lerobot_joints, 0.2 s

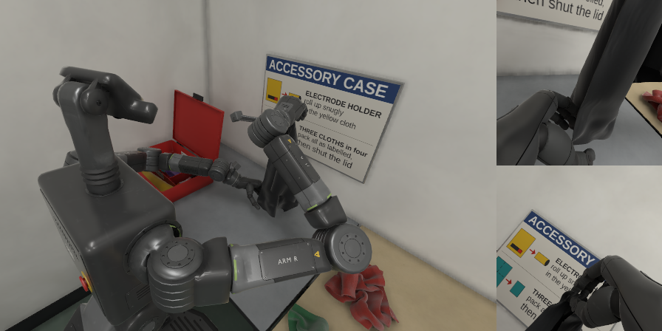R joints 88 37 -47 120 33 -80 52, 531 -102 1272, 72 18 -67, 65 17 74, 0, tips 16 43 122, 22 58 125, 4 59 125, -13 54 122, -27 56 109. L joints 63 31 -74 99 51 -35 79, 508 -59 903, -13 -76 -64, -99 16 0, 44, tips 15 -18 124, 21 -77 125, 4 -76 125, -12 -77 122, -28 -79 109. Torso joints 276. Base. Camera -92 -469 1559, 64 54 -55, 67 -74 5
{"right_j1.pos": 88.1, "right_j2.pos": 37.3, "right_j3.pos": -47.5, "right_j4.pos": 120.3, "right_j5.pos": 32.8, "right_j6.pos": -79.6, "right_j7.pos": 52.2, "right_grip.pos": 1, "right_thumb_x.pos": 16.4, "right_thumb_y.pos": 42.9, "right_thumb_z.pos": 121.8, "right_index_x.pos": 21.6, "right_index_y.pos": 58.0, "right_index_z.pos": 125.1, "right_middle_x.pos": 4.4, "right_middle_y.pos": 58.9, "right_middle_z.pos": 124.6, "right_ring_x.pos": -12.6, "right_ring_y.pos": 54.1, "right_ring_z.pos": 121.8, "right_little_x.pos": -27.3, "right_little_y.pos": 55.5, "right_little_z.pos": 109.4, "left_j1.pos": 62.7, "left_j2.pos": 31.5, "left_j3.pos": -74.3, "left_j4.pos": 99.2, "left_j5.pos": 51.4, "left_j6.pos": -34.7, "left_j7.pos": 78.6, "left_grip.pos": 46, "left_thumb_x.pos": 15.2, "left_thumb_y.pos": -17.6, "left_thumb_z.pos": 124.2, "left_index_x.pos": 21.0, "left_index_y.pos": -76.5, "left_index_z.pos": 125.3, "left_middle_x.pos": 4.2, "left_middle_y.pos": -76.4, "left_middle_z.pos": 125.2, "left_ring_x.pos": -12.3, "left_ring_y.pos": -77.2, "left_ring_z.pos": 121.8, "left_little_x.pos": -27.9, "left_little_y.pos": -79.2, "left_little_z.pos": 109.3, "t1.pos": 275.6, "forward.pos": 0.0, "left.pos": 0.0, "turn_left.pos": 0.0}

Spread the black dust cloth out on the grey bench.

{"right_j1.pos": 88.1, "right_j2.pos": 37.3, "right_j3.pos": -47.4, "right_j4.pos": 120.4, "right_j5.pos": 32.8, "right_j6.pos": -79.5, "right_j7.pos": 52.2, "right_grip.pos": 0, "right_thumb_x.pos": 17.0, "right_thumb_y.pos": 54.2, "right_thumb_z.pos": 116.8, "right_index_x.pos": 20.3, "right_index_y.pos": 49.3, "right_index_z.pos": 121.4, "right_middle_x.pos": 4.6, "right_middle_y.pos": 54.7, "right_middle_z.pos": 122.9, "right_ring_x.pos": -12.6, "right_ring_y.pos": 53.9, "right_ring_z.pos": 121.8, "right_little_x.pos": -27.2, "right_little_y.pos": 55.5, "right_little_z.pos": 109.4, "left_j1.pos": 61.2, "left_j2.pos": 29.7, "left_j3.pos": -74.1, "left_j4.pos": 98.5, "left_j5.pos": 48.5, "left_j6.pos": -34.9, "left_j7.pos": 79.9, "left_grip.pos": 46, "left_thumb_x.pos": 15.0, "left_thumb_y.pos": -17.6, "left_thumb_z.pos": 124.2, "left_index_x.pos": 21.0, "left_index_y.pos": -76.8, "left_index_z.pos": 125.3, "left_middle_x.pos": 4.2, "left_middle_y.pos": -76.3, "left_middle_z.pos": 125.2, "left_ring_x.pos": -12.3, "left_ring_y.pos": -77.1, "left_ring_z.pos": 121.7, "left_little_x.pos": -27.8, "left_little_y.pos": -79.4, "left_little_z.pos": 109.3, "t1.pos": 275.6, "forward.pos": 0.0, "left.pos": 0.0, "turn_left.pos": 0.0}
